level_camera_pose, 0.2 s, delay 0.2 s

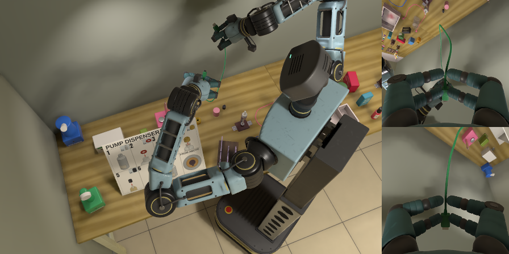R 71 908 836, -57 71 42, -59 0 -81, 4, tips 19 -10 109, 19 10 109, -19 13 110, -19 -13 110. L 15 905 636, 27 63 73, -94 0 35, 3, tips 19 10 109, 19 -10 109, -19 -11 109, -19 11 109. Base. Camera 1472, -3 89 46, 100 3 0
R518727459443571542441500419004t500500500i500500500m500500500r500500500 L504726409527563573406500535003t500500500i500500500m500500500r500500500 B500500500

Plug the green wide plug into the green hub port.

Rm500476474r500524474 Lt500499500i500501500m500522476r500478475 B502502502
